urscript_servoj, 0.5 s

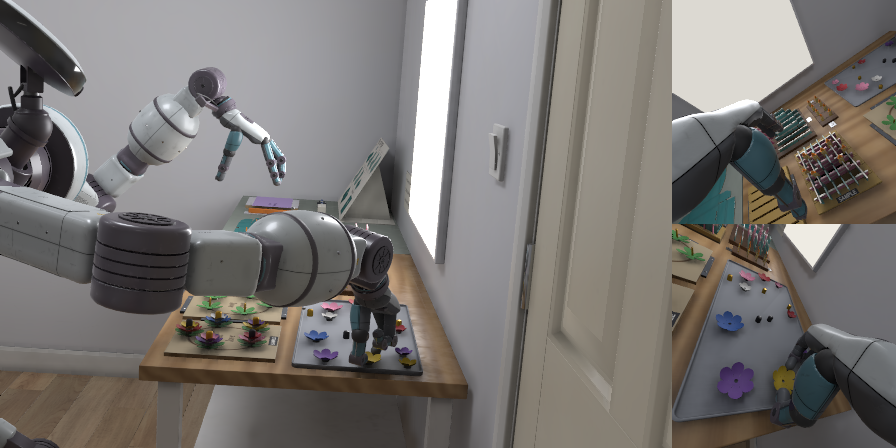R joints 123 39 -94 94 93 -48 -9, 811 -33 11, -1 0 -100, 47 88 0, 22, tips 24 28 133, 25 85 135, 9 54 92. L joints 23 67 58 117 79 -101 7, 501 623 242, 0 0 -100, -100 0 0, 119, tips 21 14 152, 30 -130 154, 6 -130 154. Torso joints 274. Camera 742 -1548 538, -1 98 -18, 100 2 7
servoj([2.1500, 0.6801, -1.6332, 1.6345, 1.6247, -0.8366, -0.1618]) # right
rq_move(209) # right
set_thumb([0.024, 0.028, 0.133]) # right
set_index([0.025, 0.085, 0.135]) # right
set_middle([0.009, 0.054, 0.092]) # right
servoj([0.3992, 1.1687, 1.0051, 2.0419, 1.3812, -1.7558, 0.1258]) # left
rq_move(0) # left
set_thumb([0.021, 0.014, 0.152]) # left
set_index([0.030, -0.130, 0.154]) # left
set_middle([0.006, -0.130, 0.154]) # left
set_torso([0.274])

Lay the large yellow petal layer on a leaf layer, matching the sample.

servoj([2.1610, 0.6817, -1.6239, 1.6393, 1.6307, -0.8517, -0.1572]) # right
rq_move(215) # right
set_thumb([0.024, 0.030, 0.133]) # right
set_index([0.025, 0.083, 0.135]) # right
set_middle([0.009, 0.054, 0.086]) # right
servoj([0.3993, 1.1682, 1.0059, 2.0422, 1.3814, -1.7564, 0.1256]) # left
